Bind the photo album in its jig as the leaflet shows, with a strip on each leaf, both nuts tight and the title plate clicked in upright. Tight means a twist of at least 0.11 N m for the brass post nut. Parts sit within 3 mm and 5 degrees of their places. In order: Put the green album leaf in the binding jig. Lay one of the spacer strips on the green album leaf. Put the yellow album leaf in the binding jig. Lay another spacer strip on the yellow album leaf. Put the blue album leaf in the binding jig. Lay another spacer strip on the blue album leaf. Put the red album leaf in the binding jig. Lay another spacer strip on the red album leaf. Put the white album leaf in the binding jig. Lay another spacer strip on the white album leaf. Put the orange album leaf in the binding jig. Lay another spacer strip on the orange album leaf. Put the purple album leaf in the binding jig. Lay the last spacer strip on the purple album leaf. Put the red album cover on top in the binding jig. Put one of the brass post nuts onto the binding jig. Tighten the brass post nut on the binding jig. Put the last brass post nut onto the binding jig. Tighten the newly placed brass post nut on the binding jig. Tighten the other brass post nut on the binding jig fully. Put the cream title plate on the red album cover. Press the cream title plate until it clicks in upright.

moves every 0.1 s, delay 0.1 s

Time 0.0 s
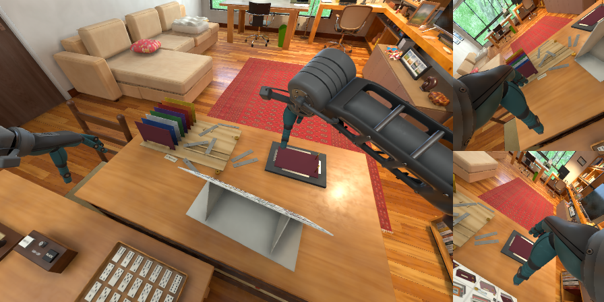C549 R542582340500600500536501593096t515488623i521606624m504606625r487607622e588556247 L396600325501600500463500407096t515512623i521394624m504394625r487393622e360611242

hold
B504500500
B513500500
B526500500
B539500500
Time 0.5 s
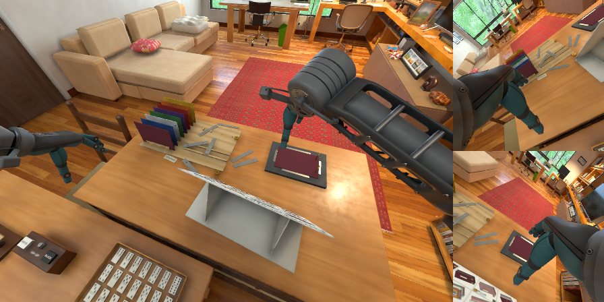C549 R545581340499600499537501593096t515488623i521606624m504606625r487607622e590555247 L399599326501600500463500407096t515512623i521394624m504394625r487393622e362609243

B550501500
B558501500
B563500500
B566500500
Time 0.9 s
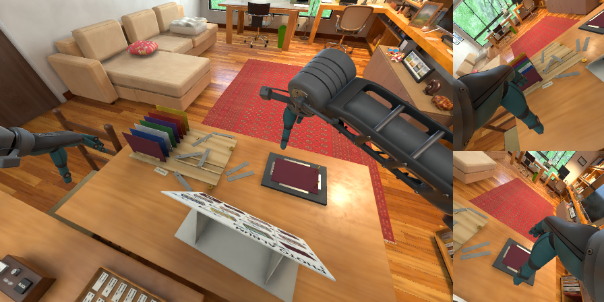C549 R545579342499600500536501593096t515488623i521606624m504606625r487607622e590553246 L400596327501600500463500407096t515512623i521394624m504394625r487393622e363607242

B565501500
B562501500
B555500500
B546500500
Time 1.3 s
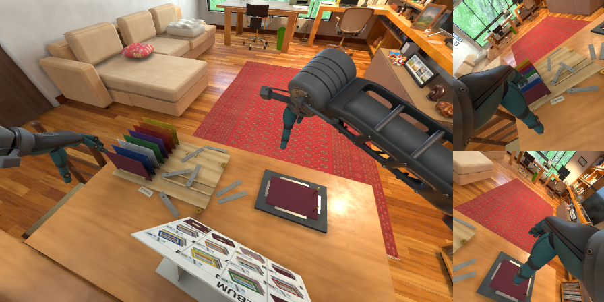C548 R546581340499600500536500593096t515488623i521606624m504606625r487607622e591555244 L400599325501600500463500407096t515512623i521394624m504394625r487393622e363610239

B534500500
B522500500
hold
hold
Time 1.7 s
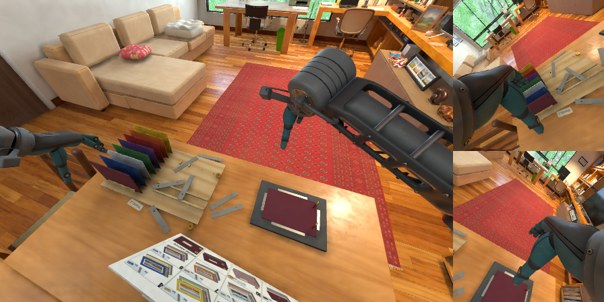C549 R543583343500600500536500593096t515488623i521606624m504606625r487607622e588558249 L397601327501600500464500407096t515512623i521394624m504394625r487393622e361612243

hold
hold
hold
hold
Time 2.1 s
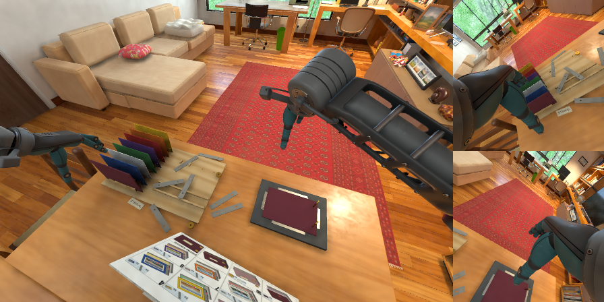C549 R542583342500600500536501593096t515488623i521606624m504606625r487607622e589557250 L397601326501600500464500407096t515512623i521394624m504394625r487393622e361612244

hold
hold
hold
Li501500500r500508501
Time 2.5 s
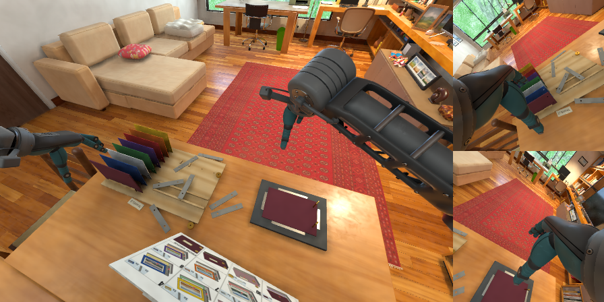C549 R542583342500600500536501593096t515488623i521606624m504606625r487607622e589557250 L397601326501600500464500407096t515512623i521394624m504394625r487393622e361612244

Li502500500m501500500r500538496
Lm502500500r502563471
Li502500500r502554450
Lr503528454
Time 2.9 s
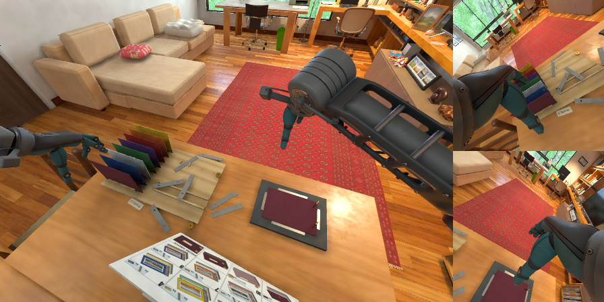C549 R542583342500600500536501593096t515488623i521606624m504606625r487607622e589558250 L397601326501600500464500407096t515512623i523395624m505394625r488447606e361612244

Lr501505472
Lr500500491
Lr500499495
hold
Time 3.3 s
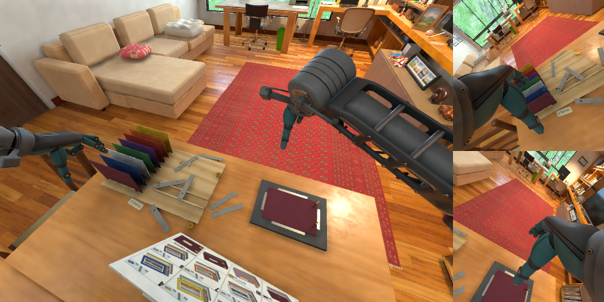C549 R542583342500600500536501593096t515488623i521606624m504606625r487607622e589558250 L397601326501600500464500407096t515512623i524395624m506394625r490460567e361612244

Ri501500500r500492501
Ri502500500m501500500r500462496
Rm502500500r502437471
Ri502500500m502500500r502446450
Rr503472454
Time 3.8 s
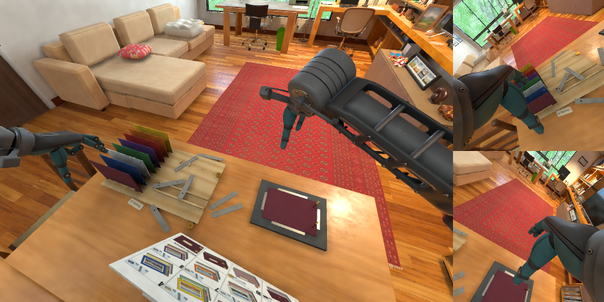C549 R542583342500600500536501593096t515488623i523605624m505606625r488553606e589558250 L397601326501600500464500407096t515512623i524395624m506394625r490460566e361612244

Rr501495472
Rr500500490
Rr500501495
Le503504502
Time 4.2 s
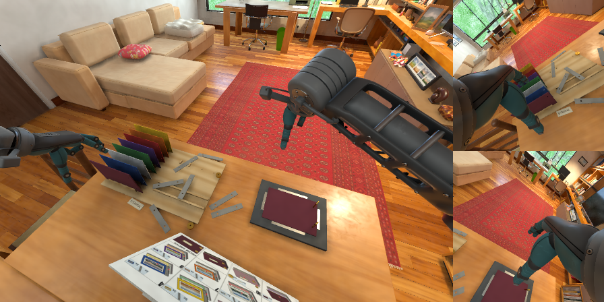C549 R542583342500600500536501593096t515488623i524605624m506606625r490540567e589558250 L397601326501600500464500407096t515512623i524395624m506394625r490460566e361612244

Le508510507
Le512515511
L499500500e514516513
Le515516514
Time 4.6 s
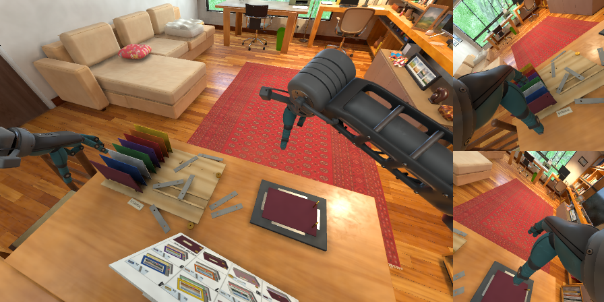C549 R542584342500600500536501593096t515488623i524605624m506606625r490540566e589558250 L397601326501600500464500407096t515512623i524395624m506394625r490460566e364616246

Le514513513
hold
L500499500
hold
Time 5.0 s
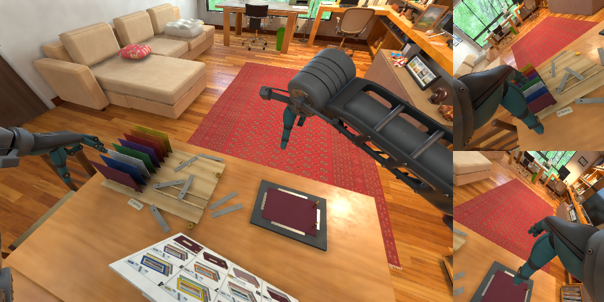C549 R542583342500600500536501593096t515488623i524605624m506606625r490540566e588558250 L397601326501600500463500407096t515512623i524395624m506394625r490460566e369621251

hold
hold
R499501499500501501500t500510501i500486501m500489500 L500501502t500490501i500514501m500511500
R498502499499503503500t500512501i500485501m500488500 L500502504t500488501i500515501m500512500e495495497
R497505497498506507500t500513501i500487500m500488500 L500503505t500487501i500513500m500512500e493493495
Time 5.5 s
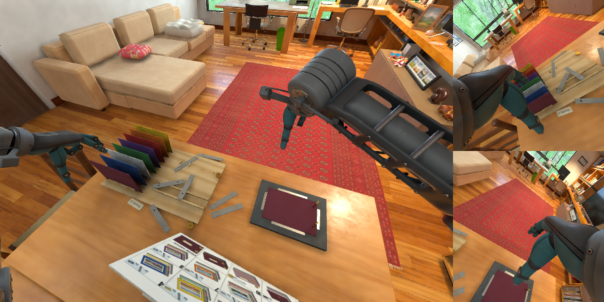C549 R542584342499600500536501593096t515490624i524602625m506604625r490540566e589558250 L397601327501600500463500407096t515510624i524398625m506396625r490460566e369621251

R495507496498508510500t500512500i500489500m500488500 L500502505t500488500i500511500m500512500e493493496
R495508495497510512500t500513500i500488500m500488500 L500504509t500487500i500512500m500512500e496494499
R494508494496512513500t500512500i500488500m500488500 L500505513t500488500i500512500m500512500
R494508495496513513500t500511500i500488500m500488500 L499506515t500488500i500512500m500512500
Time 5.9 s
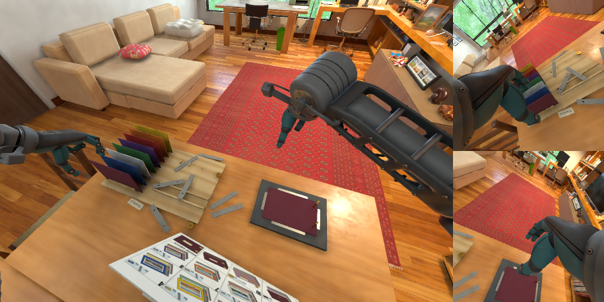C549 R540586340486599497546509589063t515507624i524583626m506587625r490540566e589560250 L397602329501600500463500407063t515493624i524417626m506413625r490460566e366618249

R494509494495513513500t500510500i500488500m500488500 L499507515500499501500t500490500i500512500m500512500
R495508494495514513500t500510500i500489500m500488500 L499508518t500491500i500512500m500512500
R495508494495514513500t500509500i500494500m500490500 L500508521t500491500i500506500m500511500
R495507495495514512500t500508500i500497500m500495500 L499509522500500500500t500491500i500504500m500505500
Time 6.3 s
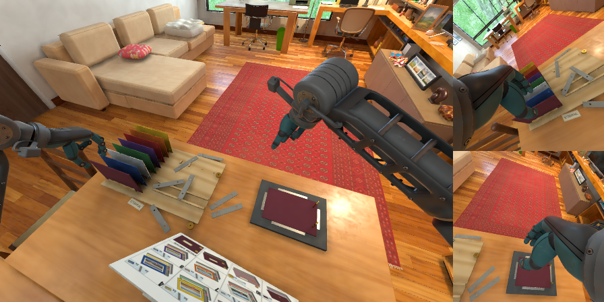C549 R537589338467594495559525577035t515520624i524568626m506572625r490540566e590564250 L396605336500600499464499407035t515480624i524432626m506428625r490460566e366615251

R496507494494514512500t500503500m500497500 L499510522499500500500t500497500m500504500
R496505494494514512500 L499510523t500496500
R496506494494514511500t500504499i499497499m500496499 L499509523t500497499i499503499m500503499
R497505495494515511500t500501500i500499500m500499500 L498509523500499501500t500497500i500500499m500501500
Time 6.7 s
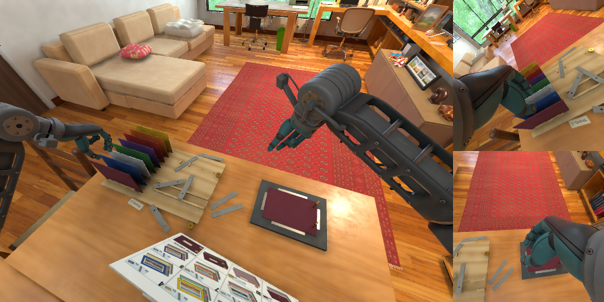C549 R534592335450586497567542561025t515526625i524566626m506566626r490540566e591567250 L396609345500600498464498407023t515473625i524436626m506435626r490460566e365611255

R497505495493515511500t500504499i500498499m500498499 L498509522t500499500i500499500e502494511
R498505495493515510500t500500501i500501500m500501500 L499510522e504496512
R498504495493515510500 L500510522i500500501
R498504494493515510500 L499509522
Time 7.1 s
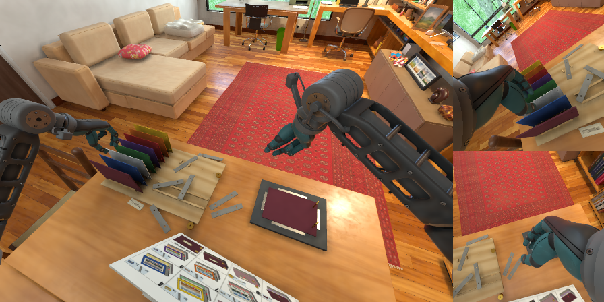C549 R532594333437578501571557541020t515529624i524564625m506564625r490540566e592571250 L396613355499600497465497406020t515471624i524435625m506436625r490460566e365608260

R497504494492515509500 L498509522500500500500
R498503495492515509500t500500499 L498508520
R498503496492515509500 L499506517500499500500
R499503496493513507500 L500506513
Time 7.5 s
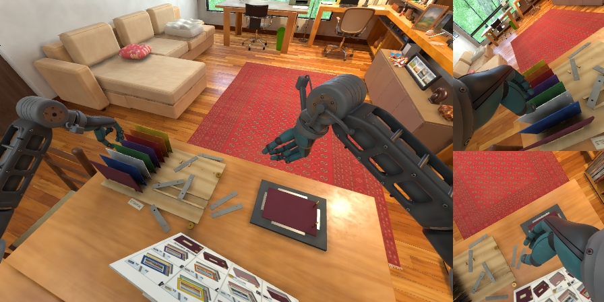C549 R531595331428569508569570518021t515528625i523565625m506565625r490540566e593573249 L395617364499600497464497407020t515471624i524436626m506436626r490460566e366604264

R500502496494510506500 L499505510
R500501497496508505500 L499503507500500501500
R500502498497506503500 L500502505
R500501499498503501500 L500501503
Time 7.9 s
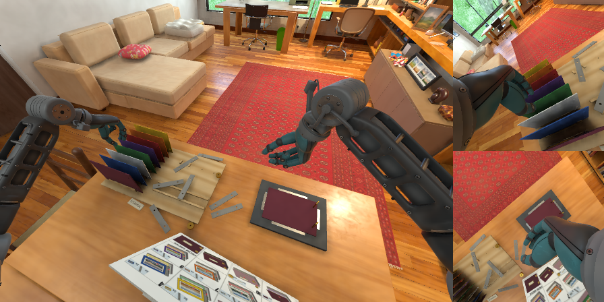C549 R531595330424563515564577501022t515528624i523565625m506565625r490540566e593576248 L395619369499600497465497406020t515471624i524436626m506436626r490460566e367603267

hold
hold
hold
R499500499499502501500 L500501501
R499501498497505503500
